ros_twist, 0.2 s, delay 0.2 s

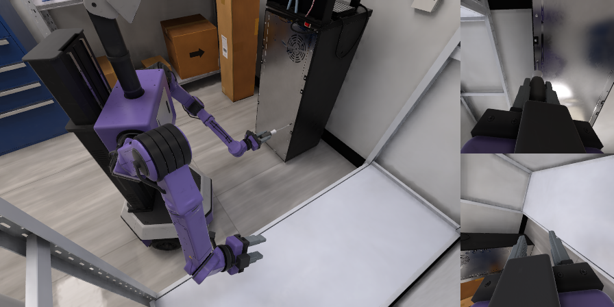R 440 -444 582, 81 31 -50, -21 -64 -74, 47. L 597 241 394, 89 46 0, -45 87 21, 29. Base. Camera 354 -671 1312, 2 65 -76, 100 -6 -3

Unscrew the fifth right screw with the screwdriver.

right_twist: {linear: {x: 0.000, y: 0.000, z: 0.000}, angular: {x: 0.00, y: 0.00, z: 0.00}}
right_gripper: {position: 0.047}
left_twist: {linear: {x: -0.002, y: -0.002, z: 0.002}, angular: {x: 1.73, y: 0.90, z: 0.00}}
left_gripper: {position: 0.020}
cmd_vel: {linear: {x: 0.000, y: 0.000}, angular: {z: 0.00}}
